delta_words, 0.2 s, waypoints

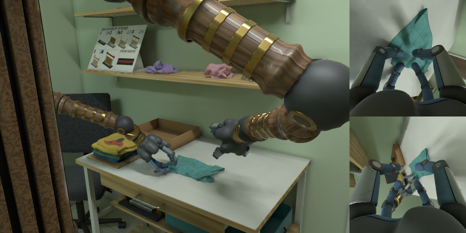R 178 417 1074, -11 47 88, -66 62 -42, 60, tips 0 -39 179, 40 0 178, 0 40 178, -39 0 179. L -47 589 1253, 64 75 16, 33 -47 82, 39, tips 0 30 177, 27 1 177, 0 -28 177, -29 0 177. Base. Camera 617, -1 28 96, 100 4 0

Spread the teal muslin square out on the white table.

R right 0 open 1t500501500i500500500m500500500r500500500 L left 1 down 2 near 1 tipaway 0 close 1t500498501i500499502m501500502r501500502 B500500500
